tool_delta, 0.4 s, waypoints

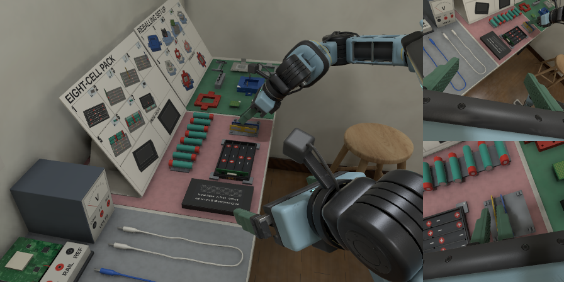R 86 582 932, -58 79 19, 31 0 95, 12. L 87 362 366, -30 59 75, 90 -9 43, 110. Base. Camera 634, -1 58 81, 100 2 0

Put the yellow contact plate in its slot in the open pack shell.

R488499517 L500500500 B500500500
